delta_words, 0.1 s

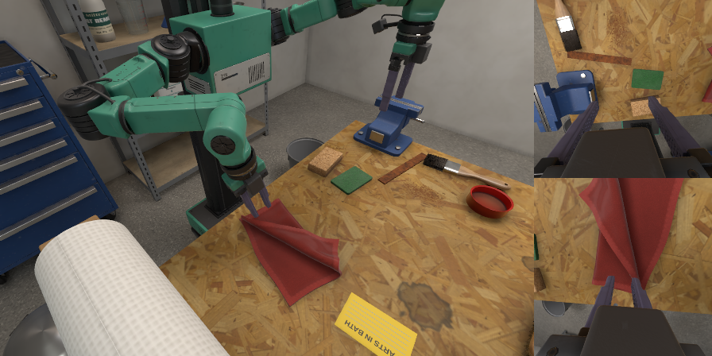R -26 465 409, 22 97 12, -78 24 -57, 26. L 308 308 624, 0 100 0, -69 0 -72, 80. Camera 540, -2 67 74, 100 2 0

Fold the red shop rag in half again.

R right 49 up 8 near 16 tipnear 4 ccw 8 tipleft 4 L right 1 down 1 near 1 tipaway 0
